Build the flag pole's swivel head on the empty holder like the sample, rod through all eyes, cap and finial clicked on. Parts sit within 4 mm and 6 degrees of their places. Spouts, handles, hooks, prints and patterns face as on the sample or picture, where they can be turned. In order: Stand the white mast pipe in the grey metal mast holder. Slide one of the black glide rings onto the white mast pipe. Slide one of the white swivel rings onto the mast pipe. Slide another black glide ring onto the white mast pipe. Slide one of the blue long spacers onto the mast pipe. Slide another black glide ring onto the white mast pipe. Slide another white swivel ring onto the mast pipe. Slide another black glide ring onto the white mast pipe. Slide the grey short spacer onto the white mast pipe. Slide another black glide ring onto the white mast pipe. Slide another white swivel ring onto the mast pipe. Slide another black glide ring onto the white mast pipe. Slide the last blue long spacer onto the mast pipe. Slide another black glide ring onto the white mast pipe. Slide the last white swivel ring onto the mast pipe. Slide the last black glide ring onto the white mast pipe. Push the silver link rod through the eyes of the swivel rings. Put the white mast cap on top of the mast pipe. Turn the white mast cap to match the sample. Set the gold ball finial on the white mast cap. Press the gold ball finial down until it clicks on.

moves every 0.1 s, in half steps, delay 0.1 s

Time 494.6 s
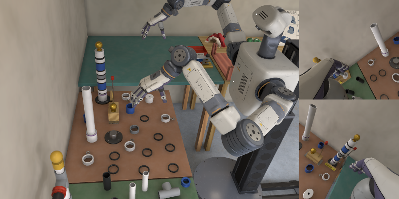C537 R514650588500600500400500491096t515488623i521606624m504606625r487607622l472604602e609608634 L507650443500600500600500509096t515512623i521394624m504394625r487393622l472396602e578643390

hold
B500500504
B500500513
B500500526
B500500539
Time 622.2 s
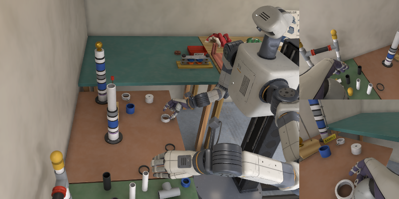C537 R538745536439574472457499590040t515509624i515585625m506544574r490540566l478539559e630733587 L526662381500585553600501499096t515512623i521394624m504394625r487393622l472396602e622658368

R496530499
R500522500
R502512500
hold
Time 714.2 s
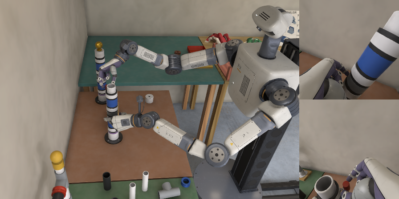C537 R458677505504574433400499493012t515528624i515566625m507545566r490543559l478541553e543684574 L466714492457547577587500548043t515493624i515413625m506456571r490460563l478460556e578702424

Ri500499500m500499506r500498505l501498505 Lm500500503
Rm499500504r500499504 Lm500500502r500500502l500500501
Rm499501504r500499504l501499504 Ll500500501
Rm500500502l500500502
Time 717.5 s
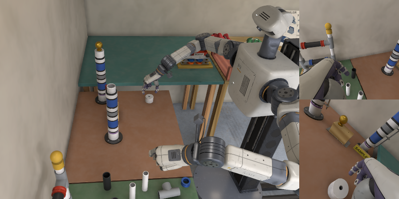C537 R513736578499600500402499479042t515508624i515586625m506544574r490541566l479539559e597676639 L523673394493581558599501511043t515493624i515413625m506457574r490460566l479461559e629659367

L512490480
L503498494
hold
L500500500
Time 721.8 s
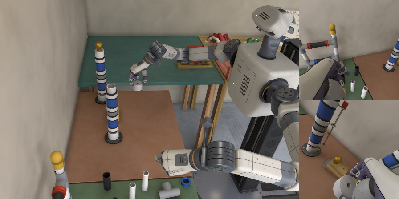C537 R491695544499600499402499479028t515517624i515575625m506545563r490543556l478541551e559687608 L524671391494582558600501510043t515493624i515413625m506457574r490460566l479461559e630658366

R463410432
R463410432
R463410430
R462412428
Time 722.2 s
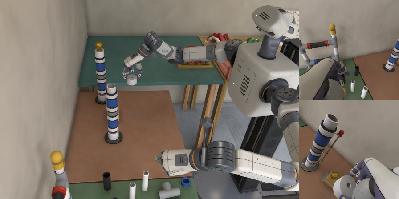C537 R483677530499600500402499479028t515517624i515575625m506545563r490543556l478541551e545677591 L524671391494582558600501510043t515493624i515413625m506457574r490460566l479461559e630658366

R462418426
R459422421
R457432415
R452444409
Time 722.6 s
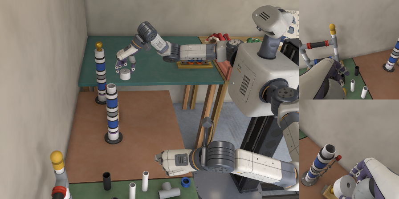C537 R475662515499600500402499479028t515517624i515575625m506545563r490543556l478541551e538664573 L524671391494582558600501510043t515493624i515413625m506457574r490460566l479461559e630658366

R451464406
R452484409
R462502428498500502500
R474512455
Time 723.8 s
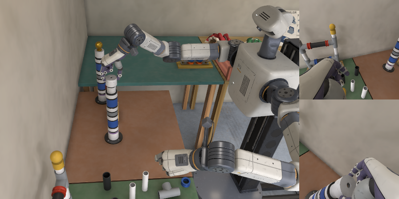C537 R465661494499600500402499479028t515517624i515575625m506545563r490543556l478541551e536655553 L524671391494581558600501510043t515493624i515413625m506457574r490460566l479461559e630658366

R500520500e499510506
R500522500
R500526500
R500526500
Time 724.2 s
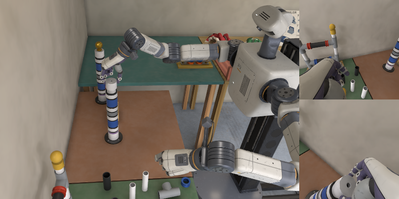C537 R464666494499600499402498479028t515517624i515575625m506545563r490543556l478541551e536658555 L524671391494581558600501510043t515493624i515413625m506457574r490460566l479461559e630658366

R502518500
hold
R502502500500500498500
hold
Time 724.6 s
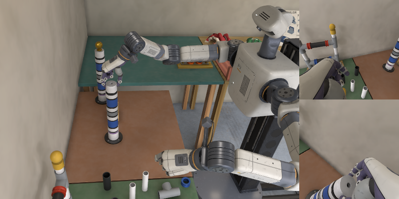C537 R465668494498600499402498479028t515517624i515575625m506545563r490543556l478541551e536659555 L524671391494581558600501510043t515493624i515413625m506457574r490460566l479461559e630658366

hold
R500506498t501520497i503479496m500500501r500500501l500500501
R500510498t502531492i504469491
R500514500t503534490i505466489
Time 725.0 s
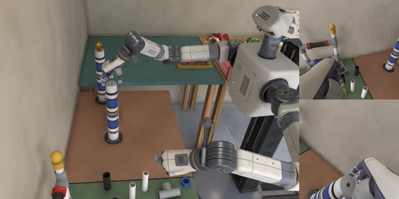C537 R465668494499600499402499479027t515518624i515575625m506545563r490543557l478541552e536659555 L524671391494581558600501510043t515493624i515413625m506457574r490460566l479461559e630658366

R498516500t503534490i505465489r500500499
R498516500m500500499l500500499
Ri502465488
hold
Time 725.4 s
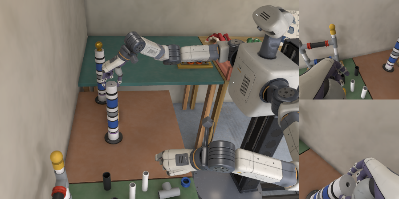C537 R465668494498600499402498480026t514519624i516575625m506545563r490543556l478541551e536660555 L525671391494581558600501510043t515493624i515413625m506457574r490460566l479461559e630658366

R498516498
hold
R498510500t505528493i504471492
R498504500t505523495i504476494
R498500500t502512498i502487498
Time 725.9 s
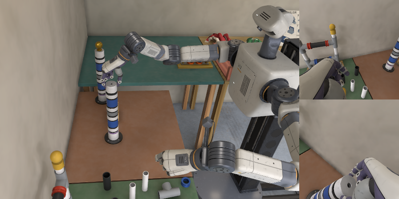C537 R465668494499600499402499479026t514518624i514575625m506545562r490543556l478541551e536659555 L525671391494581558600501510043t515493624i515413625m506457574r490460566l479461559e630658366

Rt499500500i499500500
Rt498498500i499502500
Rt499497500i500504500
Rt500493500i500507500m500499503r500499502l500500501
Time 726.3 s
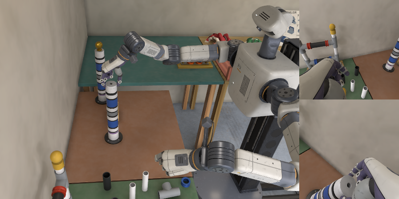C537 R465668494499600499402499479030t513516624i514577625m506545562r490543556l478541551e536659555 L524671391494581558600501510043t515493624i515413625m506457574r490460566l479461559e630658366

R500500500t501494500i501507500m500499507r500497503l501497503
Rt502497500i501502500m500499509r500498506l501498505
Rr500499504l501499503
Rt501501500i500498500m500500505r500500503l501500502
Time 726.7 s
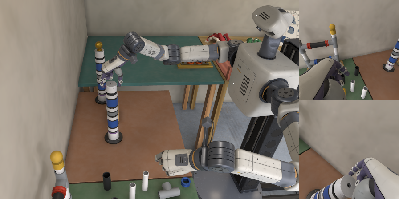C537 R465668494499600499402499479038t514511624i515583625m506543570r490540560l478539555e536659555 L524671391494581558600501510043t515493624i515413625m506457574r490460566l479461559e630658366

Rr500500502l500501503
Rr500500502
Rr500500502l500500503
Rr500500502
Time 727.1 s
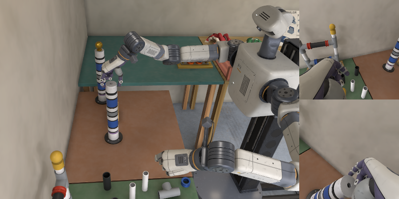C537 R465668494499600499402499479036t515511624i515582625m506543574r490540563l478540558e536659555 L524671391494581558600501510043t515493624i515413625m506457574r490460566l479461559e630658366

Rt500497500i500504500r500500502
Rr500500502
R500502502502500502500t500505500i500495500
Rt500505500i500495500
Rt500505500i500495500
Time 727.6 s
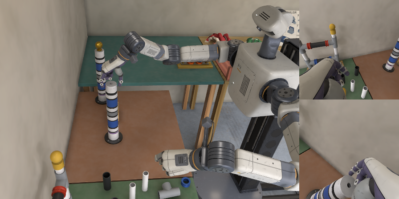C537 R465668494499600500402499479036t515512624i515582625m506543574r490540566l478539559e536659555 L524671391494581558600501510043t515493624i515413625m506457574r490460566l479461559e630658366

Rt500504500i500495500
Ri500495500
Rt500503500i500495500
Rt500501500i500498500
Rt501505499i501494499m500500499r500500499
R500500500t501510499i501490499m500500497r500500497l501500497
Rt501511498i501488498
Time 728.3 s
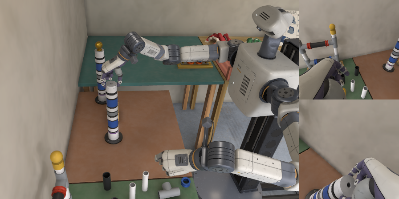C537 R465668494499600500402499479028t515517624i515576625m506543573r490540565l479539558e536659555 L524671391494581558600501510043t515493624i515413625m506457574r490460566l479461559e630658366

Rt501512498i501487498m500500497r500500497
Rm500500497r500500497l501500498
Rm500500497l501501498
Rm500500497r500500497l500500498
Rm500500497r500500497l500500498
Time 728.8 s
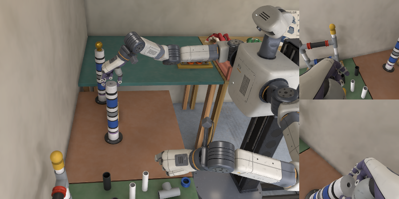C537 R464668494498600500402499479027t515517624i515576625m506544568r490540561l479540555e536659555 L524671391494581558600501510043t515493624i515413625m506457574r490460566l479461559e630658366

hold
Rm500500497r500501497l500501498
R500500500500504500500
R500500500500508500500
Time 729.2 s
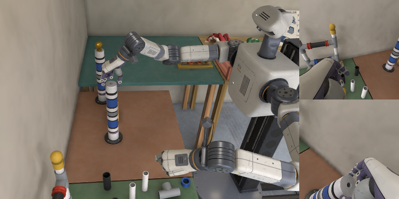C537 R464668494498600500402498480027t515517624i515576625m506544564r490541557l479540552e536659555 L524671391494581558600501510043t515493624i515413625m506457574r490460566l479461559e630658366

R500500500500512500500m500501498r499501499l500501499
R500500500500516498500
R500500500500520498500
R500500500500522500500m500501500r500502499
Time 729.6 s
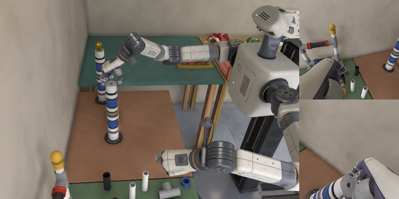C537 R464668494499600500401499490028t514517624i515576625m506545563r490542556l478541551e537659553 L524671391494581558600501510043t515493624i515413625m506457574r490460566l479461559e630658366

R500500500500526500500
R500500500500528500500
R500500500500530500500
R500500500500528500500
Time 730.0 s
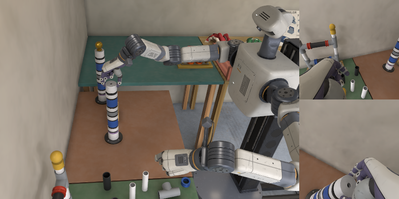C537 R464668494499600500400499508028t513517624i515576625m506545563r490543556l478541551e537657550 L524671391494581558600501510043t515493624i515413625m506457574r490460566l479461559e630658366

R502500500500526500500
R502500500500522500500
R500500502500518500500
R500500500500514500500t504512499
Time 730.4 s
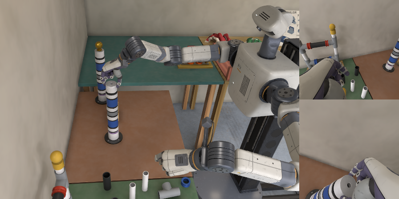C537 R464668494499600500403499523028t514517624i515576625m506545563r490543556l478541551e537656547 L524671391494581558600501510043t515493624i515413625m506457574r490460566l479461559e630658366

R500500500500510500500
R500500500502506500500
hold
R500500500500502500500
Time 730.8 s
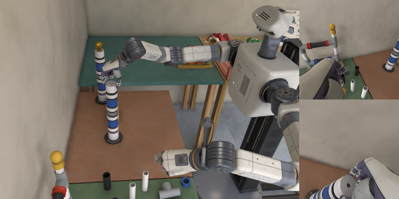C537 R464668494498600501404498528028t514517624i515576625m506545563r490543556l478541551e538655545 L524671391494581558600501510043t515493624i515413625m506457574r490460566l479461559e630658366

hold
hold
R500500500500504500500
R500500500500506500500
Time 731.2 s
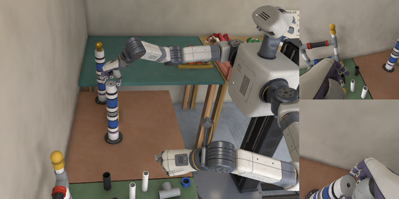C537 R464668494499600500404498529028t515517624i515576625m506545563r490543556l478541551e538655545 L524671391494581558600501510043t515493624i515413625m506457574r490460566l479461559e630658366

R500500500500510500500
R500500500500512500500
R502500500500514500500
R502500500500514500500
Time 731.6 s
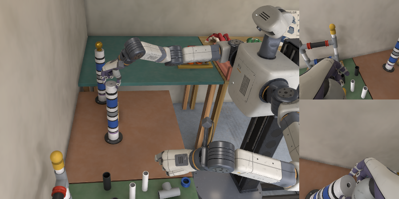C537 R464668494499600500407499536028t515517624i515576625m506545563r490543556l478541551e538654543 L524671391494581558600501510043t515493624i515413625m506457574r490460566l479461559e630658366

R500500500500512500500
R500500500500510500500
hold
Rt502509499i500491499
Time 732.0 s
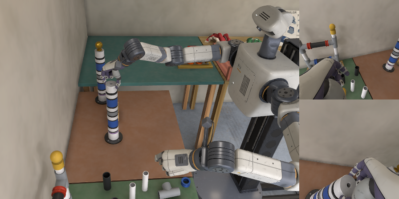C537 R465668494499600500409499542028t515517624i515576625m506545563r490543556l478541551e538654541 L524671391494581558600501510043t515493624i515413625m506457574r490460566l479461559e630658366

R500500500t501503500i500497500
Rt500499500i500501500
Rt500497500i500503500
Rt500495500i500505500
Rt500495500i500505500m500499505r500498504l500500503
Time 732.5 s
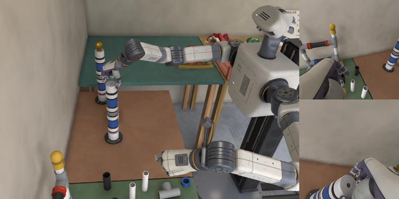C537 R464668494499600500409499542032t515515624i515579626m506545563r490543556l478541551e538653541 L524671391494581558600501510043t515493624i515413625m506457574r490460566l479461559e630658366

Ri500503500m500498507l500499503
Rt500499500m500498507r500498507l501498506
Ri500499500m500500506r500500504
Rm500500505r500500504l500500503
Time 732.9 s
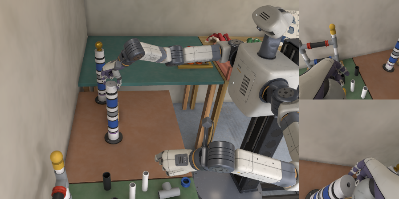C537 R465668494499600500409499542036t514511624i515582626m506543570r490541562l479540556e538653541 L524671391494581558600501510043t515493624i515413625m506457574r490460566l479461559e630658366

Rr500500502l500500502
Rr500500502l500500502
hold
Rr500499501
R500494502t500496500i500504500r500499501
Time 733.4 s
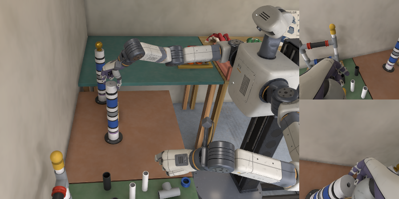C537 R465668494499600500409499542036t515511624i515582626m506543574r490541565l478539559e538653541 L524671391494581558600501510043t515493624i515413625m506457574r490460566l479461559e630658366

R503484504498498500500
R506476513498494500500
R514476528500488500500
R514492547500484500500t500505500i500496500e489516568
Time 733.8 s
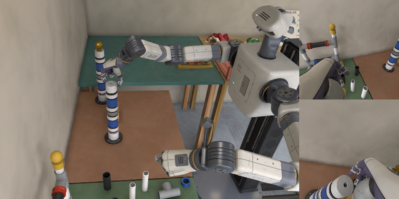C537 R466664497498600500408499538041t514508624i515585626m506543574r490540566l478540559e538653545 L524671391494581558600501510043t515493624i515413625m506457574r490460566l479461559e630658366

R509518565500480498500e490526594
R500546577500480498500i500496500e493536600
R490564578500480498500t501506500i501494500e502550595
R483578573500482500500t500501500i500499500e509556584
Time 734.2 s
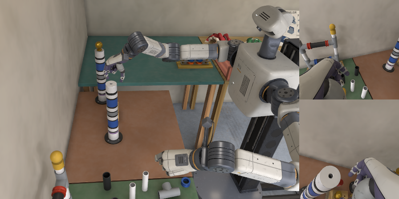C537 R466673513499600500403499524031t515515625i515579626m506543574r490540566l478540559e536661563 L524671391494581558600501510043t515493624i515413625m506457574r490460566l479461559e630658366

R481584567500486500500t501508499i501491499m500500499r500500499l501500499
R484590561500490500500t500498500i500502500m499500500r500500501l500499500
R485594554500492500500
R486598550502494500500m500500501r500500501l500500501
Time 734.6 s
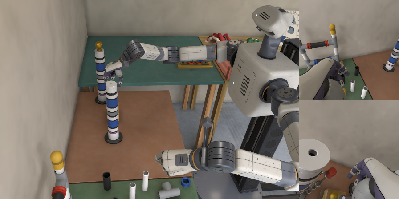C537 R463689523499600500402499517031t515515624i515579626m506543574r490540566l478539559e540672576 L524671391494581558600501510043t515493624i515413625m506457574r490460566l479461559e630658366

R490600544502494500500
R494598535502494500500
R495598527500490500500
R496584519500486500500
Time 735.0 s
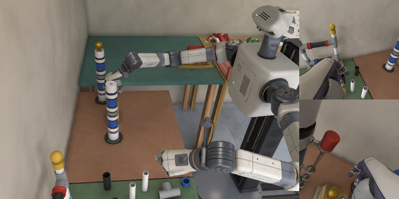C537 R461711531499600501401499511034t515513625i515580626m506543575r490540566l479539560e544682583 L524671391494581558600501510043t515493624i515413625m506457574r490460566l479461559e630658366

R499562510498486500500
R501534504498490500500
R500514502
R500504500
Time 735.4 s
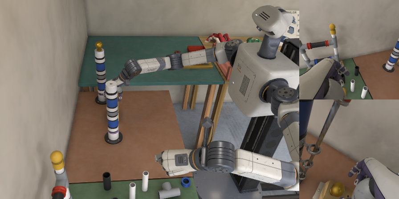C537 R461717532499600500400499505034t515513625i515580626m506543575r490540566l479539560e547686586 L524671391494581558600501510043t515493624i515413625m506457574r490460566l479461559e630658366

hold
hold
R500514498
R500530498t500504500i500496500
R500546498t500506500m500500499r500500499l500500499
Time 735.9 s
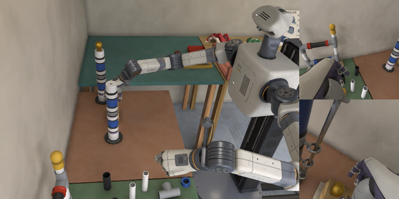C537 R461719532499600500400499505033t515513625i515580626m506543575r490540566l479539560e547687585 L524671391494581558600501510043t515493624i515413625m506457574r490460566l479461559e630658366

R500548500500500502500t500504500m500501500l501500500
R500542500t500504499i500496499m500500499
R500532500t500500499i500499500m500500501
R500516500t500499500
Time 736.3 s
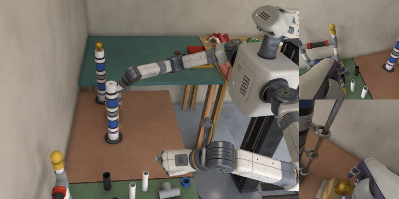C537 R461728532499600500400499505025t515519624i515575625m506544574r490540566l479539560e549691585 L524671391494581558600501510043t515493624i515413625m506457574r490460566l479461559e630658366

hold
hold
Rt500505500i500494500
Rm500500499
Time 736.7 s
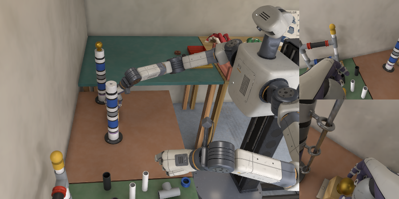C537 R461729532499600500400499505024t515519624i515573626m506543575r490540566l479539560e549691585 L524671391494581558600501510043t515493624i515413625m506457574r490460566l479461559e630658366

Rt500505500i500494500
Rt500501500i500497499
Rt500505499i500493498m500500499l500500499
Rt501510498i501489497m500500497r500500497l500500497
